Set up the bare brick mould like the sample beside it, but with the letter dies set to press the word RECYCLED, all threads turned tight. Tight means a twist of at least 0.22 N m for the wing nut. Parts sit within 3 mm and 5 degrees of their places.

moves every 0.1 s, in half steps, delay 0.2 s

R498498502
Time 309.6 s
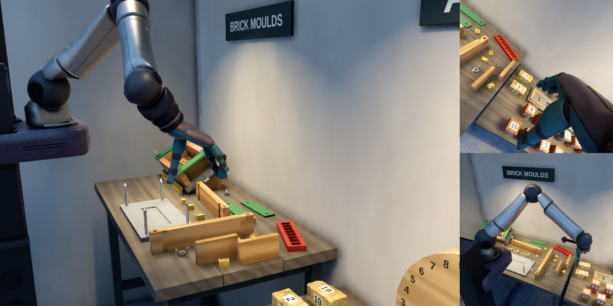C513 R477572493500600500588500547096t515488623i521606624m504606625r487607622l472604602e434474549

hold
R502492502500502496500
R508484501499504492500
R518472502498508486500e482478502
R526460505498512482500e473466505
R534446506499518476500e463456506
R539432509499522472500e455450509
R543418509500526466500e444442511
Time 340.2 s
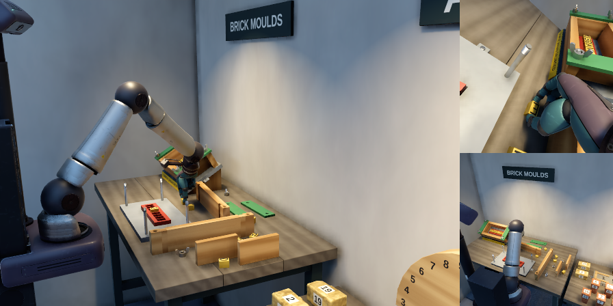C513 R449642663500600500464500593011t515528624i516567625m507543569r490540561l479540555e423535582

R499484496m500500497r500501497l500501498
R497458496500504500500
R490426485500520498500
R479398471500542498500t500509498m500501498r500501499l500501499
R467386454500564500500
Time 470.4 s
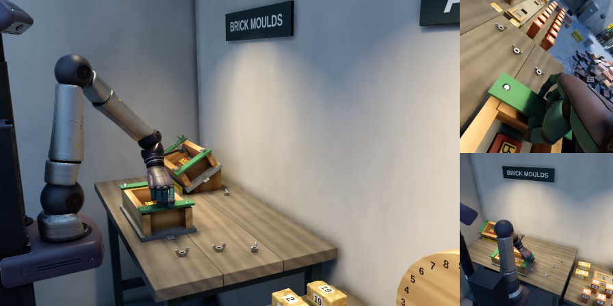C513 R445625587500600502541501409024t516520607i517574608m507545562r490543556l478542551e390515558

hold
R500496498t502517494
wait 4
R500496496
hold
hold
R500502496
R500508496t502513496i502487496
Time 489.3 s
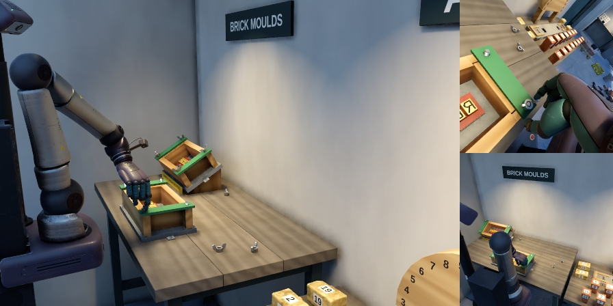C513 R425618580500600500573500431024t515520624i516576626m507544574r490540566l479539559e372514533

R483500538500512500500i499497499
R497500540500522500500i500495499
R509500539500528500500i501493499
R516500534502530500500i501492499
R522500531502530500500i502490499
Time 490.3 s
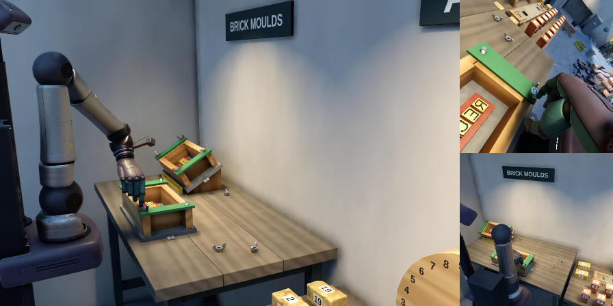C513 R422618589499600499549499413027t515520624i513580625m507544574r490540566l479539559e382513546

Ri504482498
Ri505481498
R516500514504494499500i505480497
Ri505479497
Ri505478496
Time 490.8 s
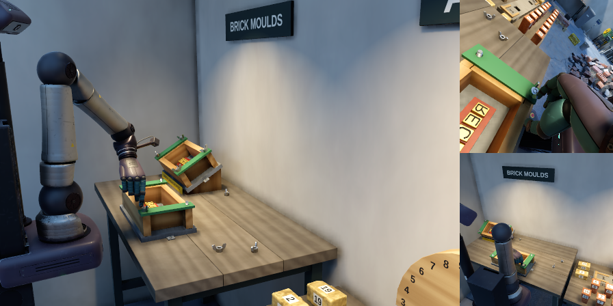C513 R423618589500600498544499410026t515520624i513579626m507544574r490540566l479539559e384513549

R508498501i505478496
R498494486i506477496
R498478482504494498500i506477496
R506460485502498498500
R537454480502506500500i502486496
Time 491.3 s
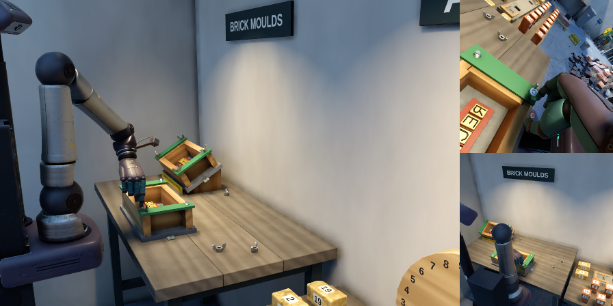C513 R422618588500600499544499410022t515520624i515572625m507544574r490540566l479539559e383513548

R572462469500512500500t500497500i501497499
R603482450500514500500t500495500i498517503
R624502439500512500500t500495500i497521504
R635518432500510500500i497517502
R642528429500508498500
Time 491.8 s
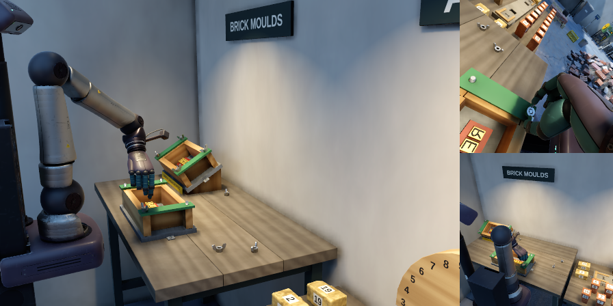C513 R433611582499600500539500408023t515517624i518567624m507544574r490540566l479539559e379513543

R642538429500506498500i499503500
R642544429t500506500i500495500
R640552428i500495500
R636556430500502498500i500495500
R629564433t500508499i500493499
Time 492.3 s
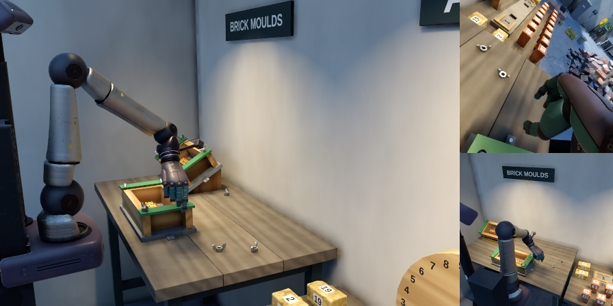C513 R461618569499600500534501406027t515518624i515576626m507544574r490540566l479539559e389514551

R616570440t500501500i500499500
R590570453
R562564467
R534544482
hold
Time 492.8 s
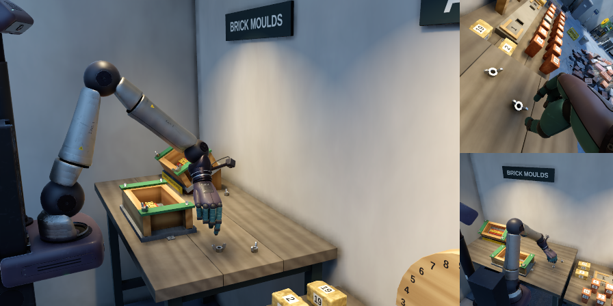C513 R485631557499600500534501406021t515522624i515572625m507544574r490540566l479539559e408520561

hold
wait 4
R498500500
hold
hold
R498516500t500503500i500497500
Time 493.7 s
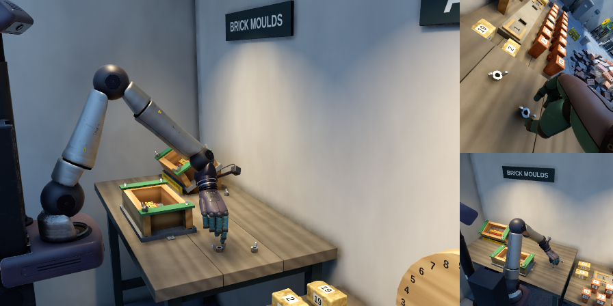C513 R488635555500600500534500406021t515521624i515572625m507544574r490540566l479539559e414523563

R496530500t500507499i500493499m500500498r500500498l500500499
R496542500t500501500i499500500m499500501r500500501l501500500
R496544500500498500500t500504500i500496500r500500501
R498534500t500508500l500500501
R498520498t500504500i500495500
R498508498t500503500i500495500
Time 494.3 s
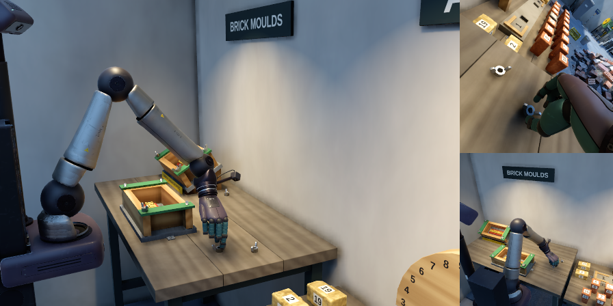C513 R488641556500600500534500406016t515525624i515569625m506544574r490540566l479539559e417525565

Rt500503500i500495500
Rt500500499i500498500
Rt500504498i500495498m500500498r500500499l500500499
Rt500505499m500500497r500500497l501500497
Rt501507499i501494498m500500497
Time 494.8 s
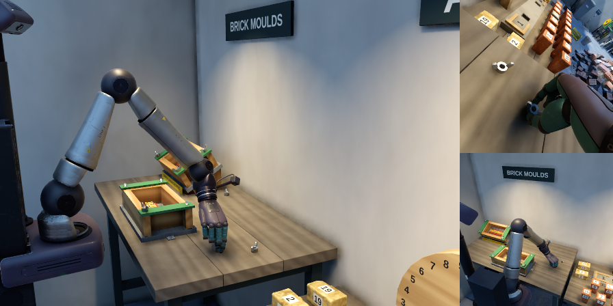C513 R487644556500600500535500406008t515531624i515564626m506544575r490540566l479539560e418526566

Rm500500497r500500497l501500497
Rm500500497r500500497
R496486501t500507498m500500497l500500498
R491464509m500500497r500500497l500500498
R478438528i500494498m500500497l500500498
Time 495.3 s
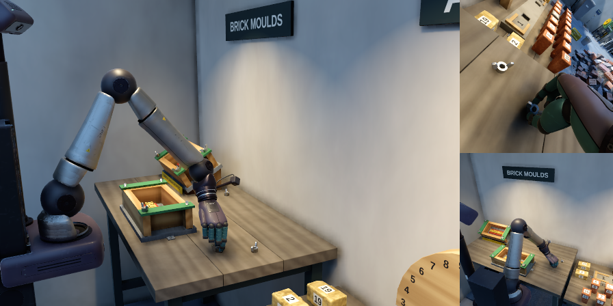C513 R487644556500600500535500406007t515531624i516562625m506544570r491540562l479539556e418526566

R463418554i501493498m500500497r499501497l500501498
R446408576m500500497
R434406593500498500500m500500497l500501499
R427408600t501508498i501492498r500501499l500501499
R424414608500496500500t501509498i501491498r500501499l500501499
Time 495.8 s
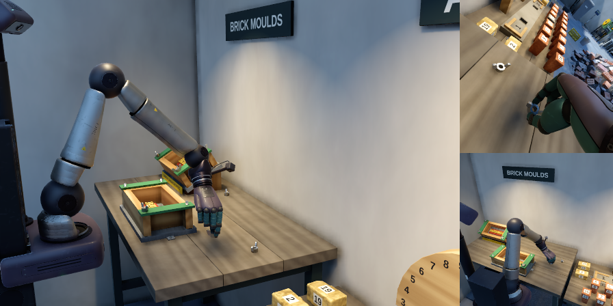C513 R483632563500600500535500406006t515532624i516563625m506544565r490541558l479540553e409521563

R422422607500494502500t501510497i501490497m500501499r500501499l500501499
R422434607500490502500r500501499
R432452594500488502500t501510497i501489497r500501499
R445478572500486500500r500501499
R464496548502488500500
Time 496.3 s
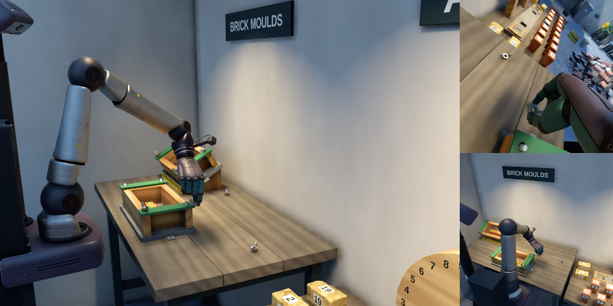C513 R468615584500600500538500407006t515532624i515562625m506545563r490542557l478542551e397517561

R481504524502492500500
hold
hold
hold
hold
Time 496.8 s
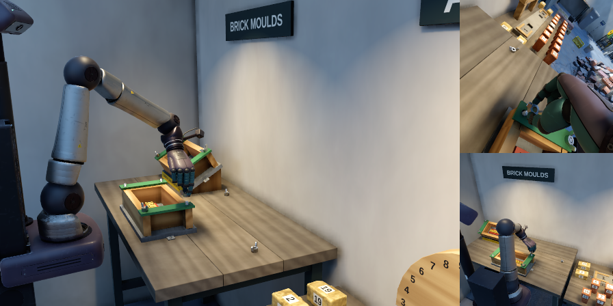C513 R461613595500600500544500410006t515532624i515562625m506545563r490543556l478542551e395516561

hold
hold
R499498496
R499498494
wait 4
R500506500500502500500
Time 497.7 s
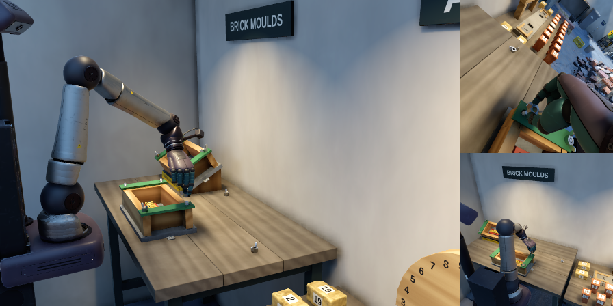C513 R461613594500600500544500410006t515532624i515562625m506545563r490543556l478542551e395516561

R500514500498504502500
R500520502498506502500
R500520502498506502500
R500518500
R500516498
R498514498
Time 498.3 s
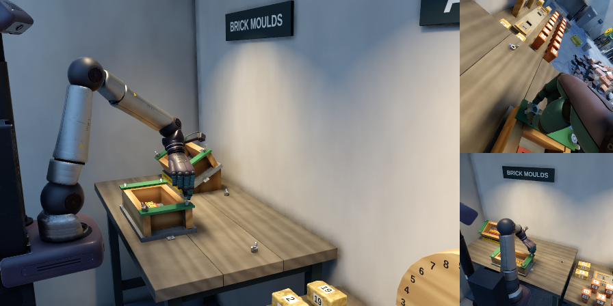C513 R461616595499600499542500409006t515532624i515562625m506545563r490543556l478542551e397517564

R498514498
R498510498
hold
hold
Rt501508498i501492498
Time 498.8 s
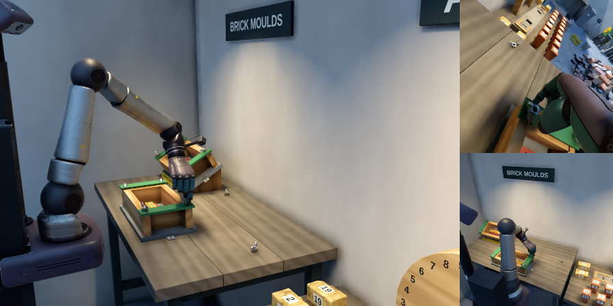C513 R461619595499600499541499409006t515532624i515562625m506545563r490543556l478542551e398518565

Rt500503499i500497499
Rt500499500i500501500
Rt500497500i500503500
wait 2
Rt500494500i500506500m500500502r500499501l500499501
R496492498t500492500i500508500m500501504r500497503l500500503
R492486499m500500506r500498506l500499504
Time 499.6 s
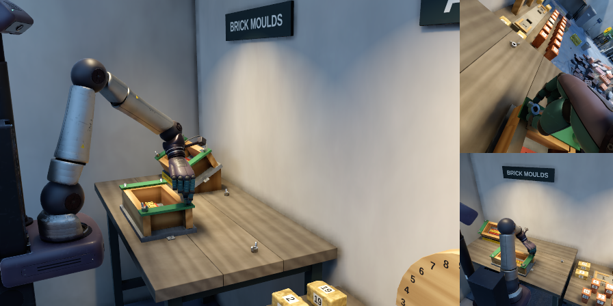C513 R461619595499600499541499409010t515529624i515565625m506545563r490543556l478542551e398518566

R478484499500498500500t500496501m500500506
R464486502500494500500m500499505r500500503l501498504
R454490511500492500500m500499504r500500502
R455494521502490498500m500498504r500500502l501499503
R468498534502490498500r500500502
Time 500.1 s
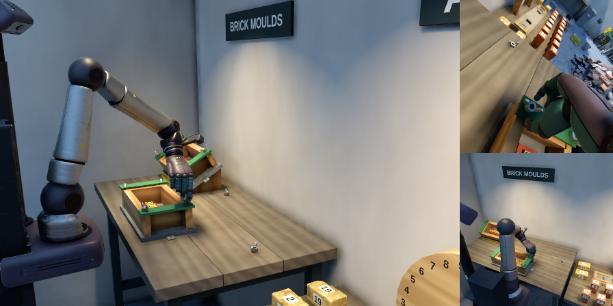C513 R458618595499600499542499409023t515521625i515573625m506545570r490540562l478540556e396517564

R483498542502490500500m500500501r500500502
R503498545500490500500r500500502l500500501
R519498541500490500500i500495500
R535500526502490500500
R545500512502488500500i501494500
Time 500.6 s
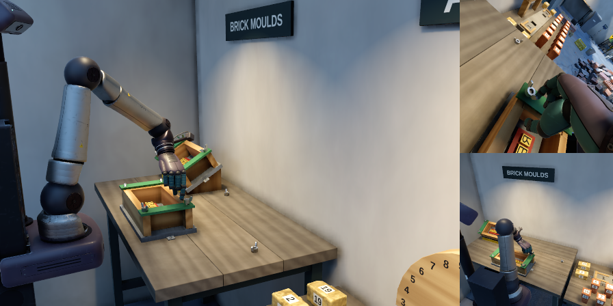C513 R453617602500600499548500412024t515521625i515577626m506544574r490540565l479539559e395517564

R548500490502490498500i501495499
R542500471500490498500
R528500455500490498500i500501500
R510500449500490500500i500503501
R490500448500490500500i500505501
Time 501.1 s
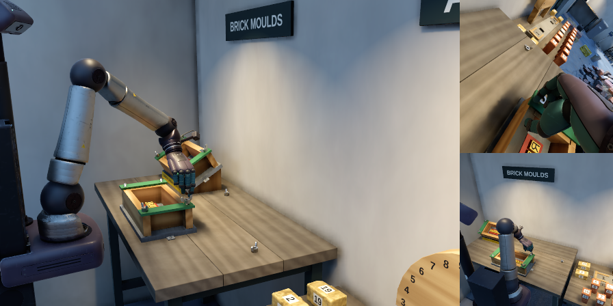C513 R460617604500600500554500416020t515521625i515568625m506544574r490540566l479539560e397518566

R473500454500490500500i500506501
R458500467500490500500i499506500
R450500482500490500500i499505500
R449500504500490500500i499503500
R455500521500490500500i499501500
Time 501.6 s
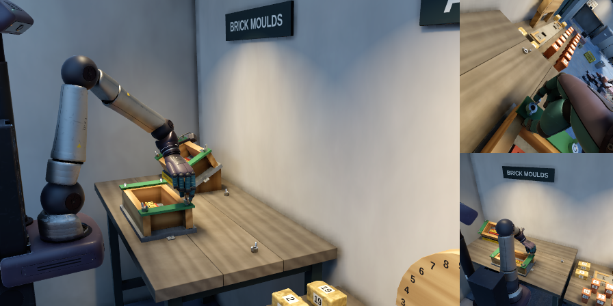C513 R459617595500600500560500420022t515521625i516573625m506544574r490540566l479539560e393516560

R469500537500490500500i499499500
R485500542500490500500i499496500
R507500543502490500500
R523500539502490500500i501493500
R537498527502490500500i502492500
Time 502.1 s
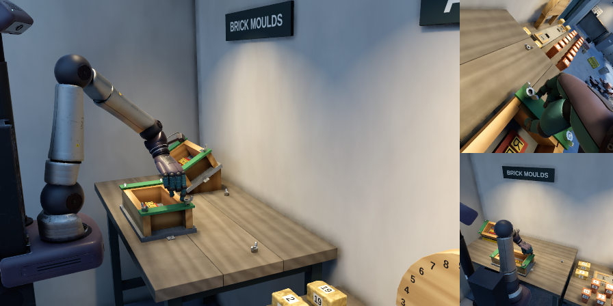C513 R451617599500600500565499424025t515521625i514579626m506544574r490540566l479539560e390515558

R547500510500488500500i502493499
R548498490500488500500i502494499
R540500471500490500500
R525500457502490500500i500502501
R511500447502490500500i500504501
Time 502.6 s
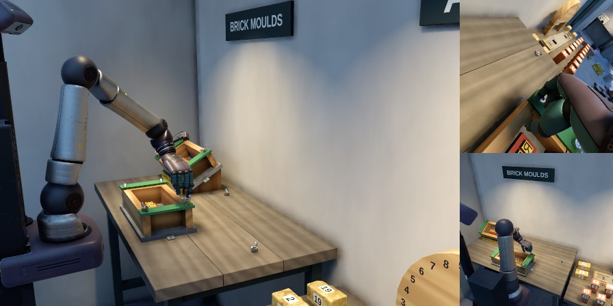C513 R458617604500600500571500429020t515521625i515568624m506544574r490540566l479539560e393516562

R490500448500490500500i499506501
R473500454500490500500i499506501
R458500469500490500500i499506501
R450500484500490500500i499505500
R449500504500490500500
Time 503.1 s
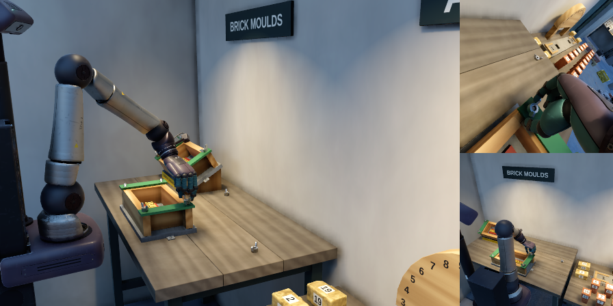C513 R459617596500600500576500435021t515521625i516571625m506544574r490540566l479539560e390515556

R457500521500490500500
R472500535500490500500i499497500
R487500543500490500500i500495500
R507500545500490500500i500493499
R523500539500490500500i501492499
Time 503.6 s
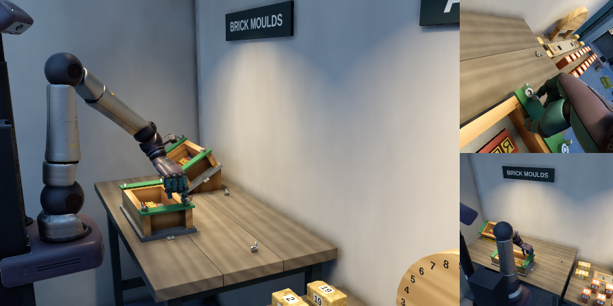C513 R451618596500600500580500440025t515521625i514579626m506544574r490540566l479539560e386514552

R539498527502490500500i502493499
R547498510502490500500i502494500
R548500488502490500500
R540500469500488500500
R526500455500488500500i500503501
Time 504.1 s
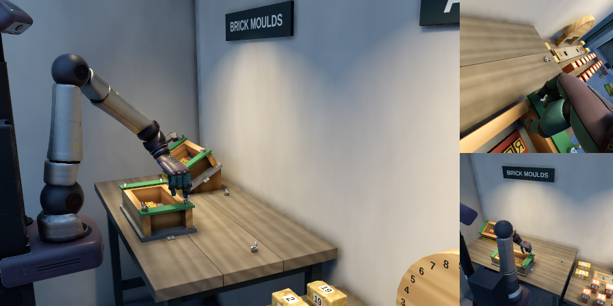C513 R455618603500600500584500445021t515521625i515569624m506544574r490540566l479539560e389515556

R509500447500490500500i499505501
R488500448500490500500i499506501
R473500454500490500500i499506500
R459500469500490500500i499505500
R451500486500490500500i499503500
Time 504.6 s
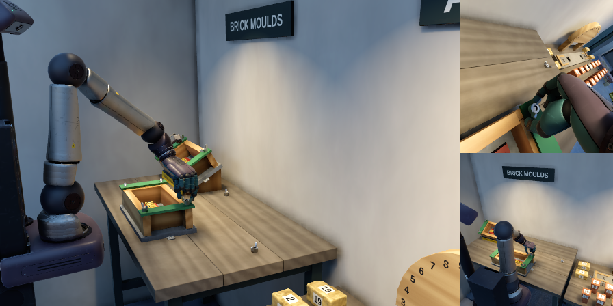C513 R459618596500600500588500452021t515521625i516570625m506544574r490540566l479539560e387514552

R451500506500490500500
R457500523500490500500i499498500
R472500535500490500500
R489500543500490500500i500494500
R509500543502490500500i501493499
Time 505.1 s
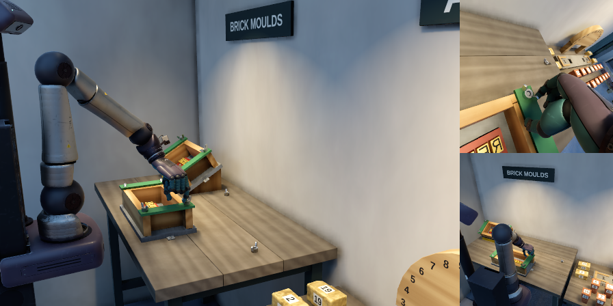C513 R451618594500600500591500458025t515521625i514579626m506544574r490540566l479539560e382513546

R525500539502490500500i502492499
R539500525502490500500i502493499
R547500510500490500500
R548500486500490500500
R540500469500490500500i500502501
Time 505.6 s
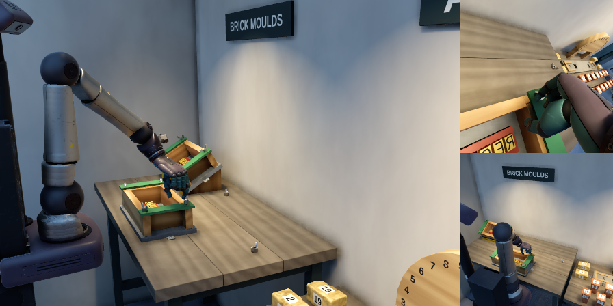C513 R452618601500600500594500465021t515521625i515570625m506544574r490540566l479539560e385514550

R526500455500490500500i500504501
R509500447500490500500i500506501
R488500448500490500500i499506501
R471500454502490500500i499506501
R458500469502490500500
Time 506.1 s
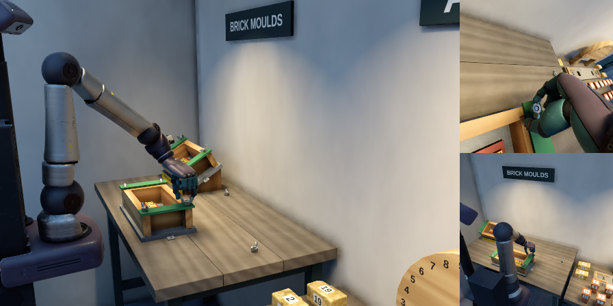C513 R459618597500600500596500471020t515521625i516569625m506544574r490540566l479539560e385513549

R451500486500490500500i499501500
R453500508500490500500
R461500525i499497499
R476498535500510500500i499495499
R491498543500528500500i500494499
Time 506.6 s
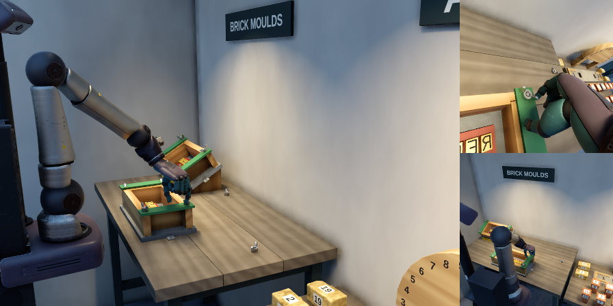C513 R452618591500600500598500478025t515521625i515578626m506544574r490540566l479539560e378513541

R505498545500542500500i501494500
R513500544500548500500i502493500
R519498541500550500500i502493500
R521500539502550500500i502493499
R524500537502550498500i502493499
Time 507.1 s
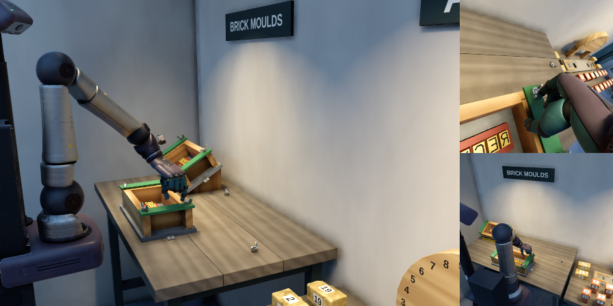C513 R450618598500600499592500461024t515521625i513576626m506544574r490540566l479539560e384513548

R526500533502548498500i503492499
R523498529502532498500
R519498525i503491499
hold
hold
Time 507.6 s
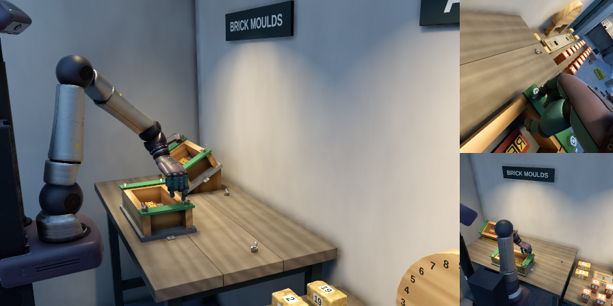C513 R452618602500600499572499431024t515521625i514576625m506544574r490540566l479539560e392516560

Ri504490499
R514498520504494499500
Ri504489499
hold
R509498511i505488499
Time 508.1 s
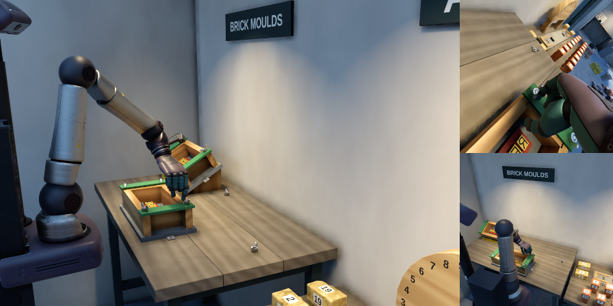C513 R453618602499600498569499428024t515521625i514575625m506544574r490540566l479539560e393516561

R500496498
R499484490i505488499
R501464488
R523452477
R556454456500496500500
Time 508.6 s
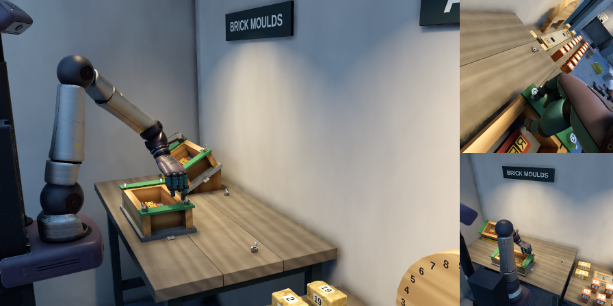C513 R452617601500600500570500429020t515521625i516569625m506544574r490540566l479539560e392515559

R587470430500496500500t500497500i498508501
R612488411500496500500i497512501
R625506401500494500500
R632518395500494500500i498505500
R632528395500492498500i499502500
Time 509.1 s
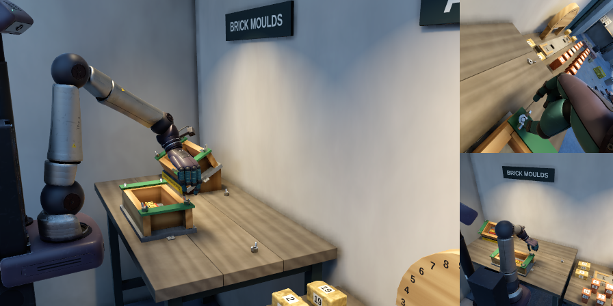C513 R466611591500600500572500431025t515518625i516573625m506544574r490540566l479539560e390514554

R632536395500490498500
R629544397500486498500t500505499i500497499
R628554397500484498500t501513498i501490499m500500498r500500498l500500498e588526509
R623564402500476498500t500505499i500496500m500499500r499500500l501500500e595530500
R614576407500468498500t501511498i501489498m500500498r500500498l500500498
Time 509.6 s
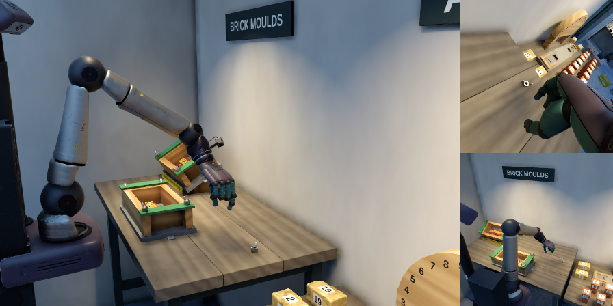C513 R493618570499600500577501436023t515521624i515574625m506544574r490540566l479539560e400517557

R594578425500464498500t499495501i499503501m500500501r500500501l500500501
R565576446500466498500
R536560468500474498500i499506501m500500502
R516538486
hold
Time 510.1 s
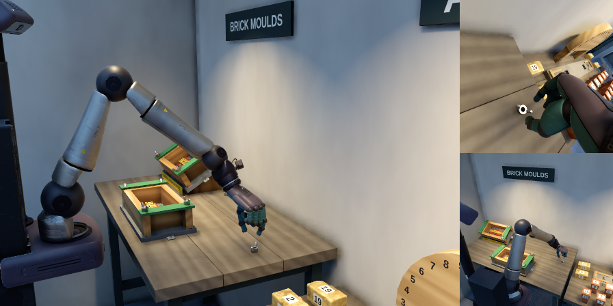C513 R512632555499600500588501453019t515523624i515571626m506543574r490540566l478539560e418523556

hold
hold
hold
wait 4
R500498500
hold
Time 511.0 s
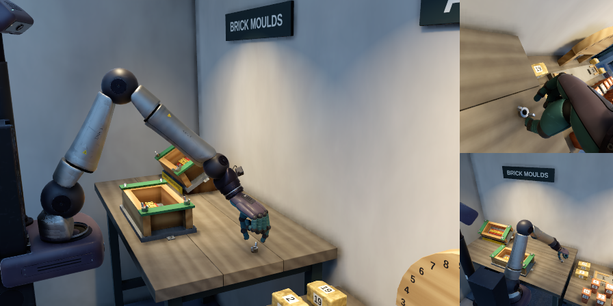C513 R514636554500600500590500457021t514522624i515572625m506543574r490540566l478539560e422525556

hold
R498500500
hold
R498500500500498500500t500501500i500499500
R498508502500492500500
R496520501500488498500
R496538501
R496548501500494500500t500506500i500494500
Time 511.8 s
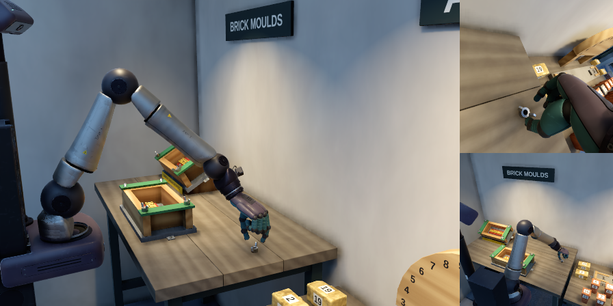C513 R514636554500600500591500459020t515522624i515572625m506543574r490540566l478539560e422525556

R498540502500496500500t500502500i500497500
R498524500t501506499i501494499m500500499r500500499l500500499
R498510498t500505500i500494500m499500500r500500501l501500500
Rt500504500i500496500m500500501
Rt500503500i500496500m500500501
